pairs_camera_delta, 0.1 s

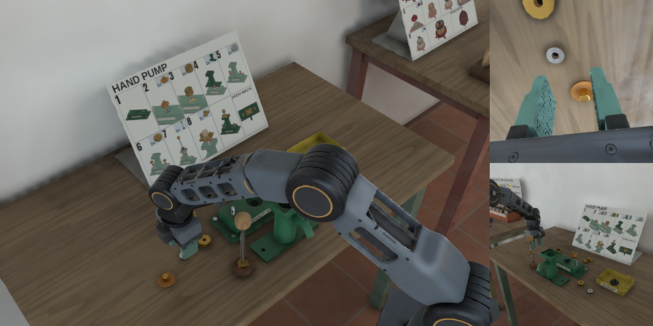R -138 183 1166, 4 70 71, 65 52 -55, 38. Camera 1009, 0 -73 -69

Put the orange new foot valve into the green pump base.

position x=-37 y=+42 z=-16 rotation rx=-1.4 ry=-1.4 rz=+1.5
